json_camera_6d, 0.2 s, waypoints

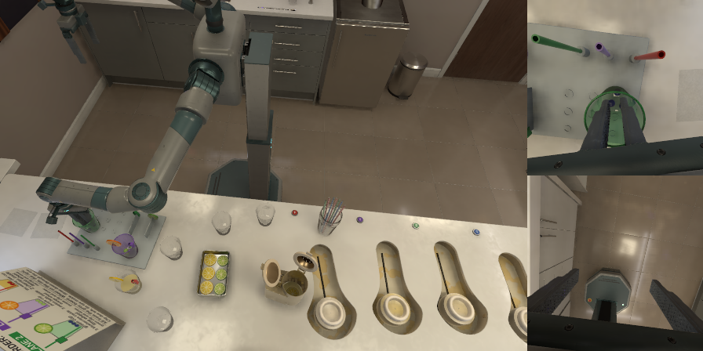R -749 -538 1310, -1 55 83, 9 -83 55, 128. L -714 191 1240, -1 56 83, -100 6 -5, 19. Base. Camera 1202, 1 -55 -83
{"right": {"position": [-0.749, -0.538, 1.310], "rotation": [-0.996, -0.083, 0.042, 0.092, -0.831, 0.549], "gripper": 0.128}, "left": {"position": [-0.714, 0.191, 1.240], "rotation": [0.076, 0.830, -0.553, -0.997, 0.058, -0.049], "gripper": 0.019}, "base": [0.000, 0.000, 0.000]}

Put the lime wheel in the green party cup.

{"right": {"position": [-0.749, -0.538, 1.310], "rotation": [-0.996, -0.084, 0.041, 0.092, -0.830, 0.550], "gripper": 0.128}, "left": {"position": [-0.713, 0.185, 1.229], "rotation": [0.076, 0.829, -0.553, -0.997, 0.058, -0.051], "gripper": 0.019}, "base": [0.000, 0.000, 0.000]}
